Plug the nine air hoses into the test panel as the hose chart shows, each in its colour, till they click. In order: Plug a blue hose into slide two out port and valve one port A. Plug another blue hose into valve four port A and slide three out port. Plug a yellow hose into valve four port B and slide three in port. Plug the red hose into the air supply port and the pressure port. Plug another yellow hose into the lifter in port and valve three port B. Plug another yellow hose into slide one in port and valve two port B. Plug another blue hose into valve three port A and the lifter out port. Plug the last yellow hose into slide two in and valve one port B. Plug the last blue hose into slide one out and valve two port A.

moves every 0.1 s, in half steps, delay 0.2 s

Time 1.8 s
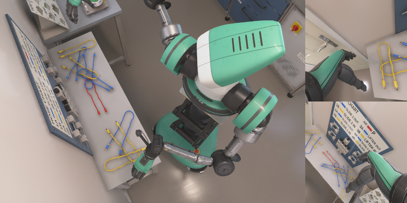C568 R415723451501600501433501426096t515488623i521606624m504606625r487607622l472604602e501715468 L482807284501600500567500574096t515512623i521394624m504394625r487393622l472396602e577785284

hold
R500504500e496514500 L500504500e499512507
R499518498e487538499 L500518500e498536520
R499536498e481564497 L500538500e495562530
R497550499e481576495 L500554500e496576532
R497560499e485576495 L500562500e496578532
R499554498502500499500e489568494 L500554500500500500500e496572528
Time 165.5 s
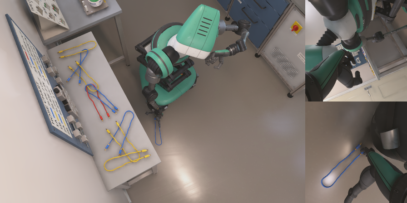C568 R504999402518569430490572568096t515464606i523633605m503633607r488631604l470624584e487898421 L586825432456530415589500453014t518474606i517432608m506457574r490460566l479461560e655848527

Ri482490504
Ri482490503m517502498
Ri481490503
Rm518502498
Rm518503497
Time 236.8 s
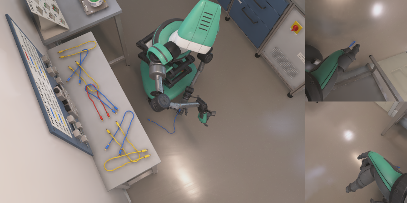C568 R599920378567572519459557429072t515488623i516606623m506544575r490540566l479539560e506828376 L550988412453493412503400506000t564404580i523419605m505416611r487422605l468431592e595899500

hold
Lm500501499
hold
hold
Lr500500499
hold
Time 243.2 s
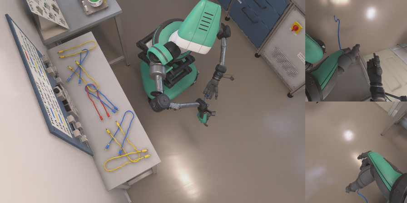C568 R599920378567572519459557429072t515488623i516606623m506544575r490540566l479539560e506828375 L602902417454494412503400506000t564404580i523419605m505416611r487422606l468431592e634880545

L523476508
hold
L500498500r501500500
Lm500501499
hold
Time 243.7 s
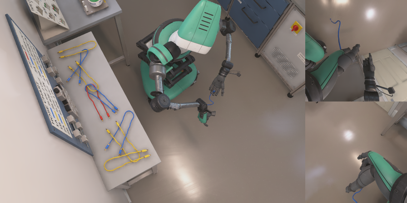C568 R599920378567572519459557429072t515488623i516606623m506544575r490540566l479539560e506828375 L608896419453493412503400506000t564404580i523419605m505416612r487422606l468431592e638875547

L500500500
hold
hold
hold
hold
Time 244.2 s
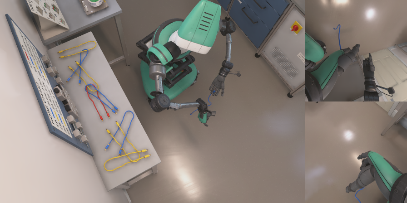C568 R599920378567572519459557429072t515488623i516606623m506544575r490540566l479539560e506828375 L608896419453493412503400506000t564404580i523419605m505416611r487422606l468431592e638875547

hold
Lm500499500
hold
Lm500499501r500500501
hold
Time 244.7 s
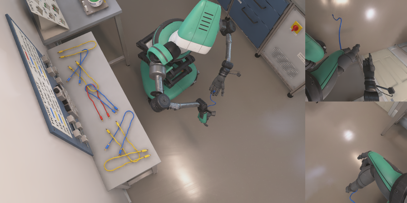C568 R599920378567572519459557429072t515488623i516606623m506544575r490540566l479539560e506828375 L608896419453493412503400506000t564404580i523419605m505416611r487421606l468431592e638875547

hold
Lm499501500r500501500
hold
Lr500501499
hold
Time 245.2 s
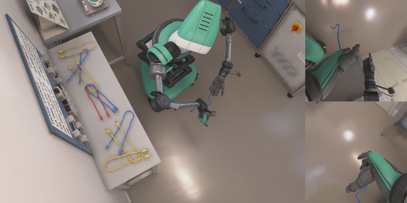C568 R599920378567572519459557429072t515488623i516606623m506544575r490540566l479539560e506828375 L608896419453493412503400506000t564404580i523419605m505416612r487422606l468431592e638875547

hold
hold
Lm500500499
Lr500499500
hold
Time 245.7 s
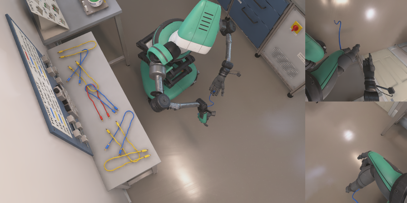C568 R599920378567572519459557429072t515488623i516606623m506544575r490540566l479539560e506828375 L608896419453493412503400506000t564404580i523419605m505416611r487422606l468431592e638875547

hold
hold
hold
hold
hold
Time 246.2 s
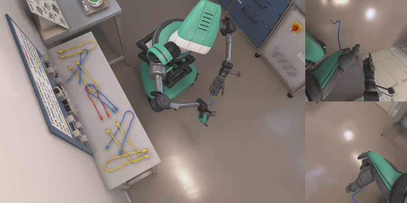C568 R599920378567572519459557429072t515488623i516606623m506544575r490540566l479539560e506828375 L608896419453493412503400506000t564404580i523419605m505416611r487421606l468431592e638875547

Lm500500501
R500498500
R500490500 L500492500
R500478500499500498500e485500506 L500480500m500501500e496482502
R500466500e480494510 L500468500499500498500e492468501
